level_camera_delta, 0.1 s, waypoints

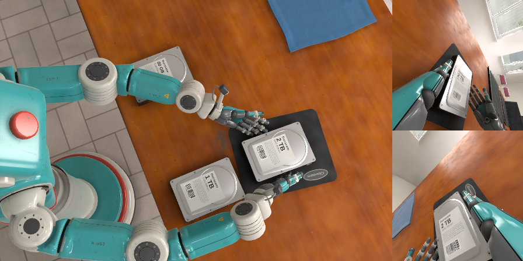R 183 919 163, 6 17 98, 81 57 -15, 18, tips 37 68 49, 17 95 64, 2 99 70, -10 89 71, -26 75 62. L 129 911 223, 57 -18 -80, -68 -65 -34, 15, tips 36 -69 49, 18 -95 64, 1 -93 75, -13 -89 72, -26 -79 59. Camera 1729, 0 97 25, 100 0 0

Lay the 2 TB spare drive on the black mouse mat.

R500498494501498500499t500500500i500501500m501502498r497498502l500503497 L495498506500501501501t501501500i501501501m500498499r500502501l499498497
